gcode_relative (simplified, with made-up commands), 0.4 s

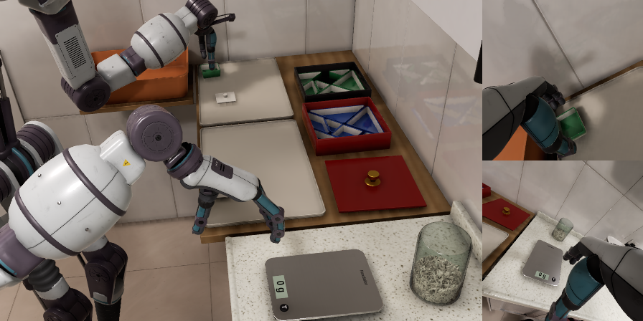R 597 -122 204, 0 0 -100, 97 26 0, 119, tips 21 -14 152, 30 130 154, 6 130 154. L 111 826 65, 1 0 -100, 54 -84 0, 84, tips 21 -5 153, 34 -110 155, 9 -110 155. Base. Camera 899 -774 864, -32 75 -58, 93 36 -6

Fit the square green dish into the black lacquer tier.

T2 G91 G1 X0.1 Y0.5 Z-10.1 A-0.1 B0.4 C0.1 S82.0
T2 M100 (thumb) -0.1 -2.2 0.0
T2 M100 (index) 0.0 1.2 0.0
T2 M100 (middle) 0.0 1.7 0.0
